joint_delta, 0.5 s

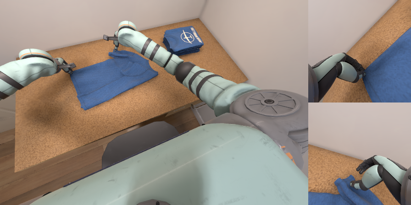R joints 58 19 -33 75 38 -73 90, 673 -37 854, 18 42 -89, 96 -27 7, 31, tips 13 18 105, 18 61 105, 4 62 106. L joints 67 58 -67 96 60 -75 94, 602 229 825, 2 1 -100, -99 -14 -2, 0, tips 15 -37 103, 18 -47 105, 6 -39 102. Torso joints 210. Base. Camera 137 -24 1304, 29 -19 -94, -38 -92 7

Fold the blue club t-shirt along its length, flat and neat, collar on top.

R502497498494499498499500t500500500i500500500m500500500 L498498499497499502498500t503469480i498525486m498506496 B500500500
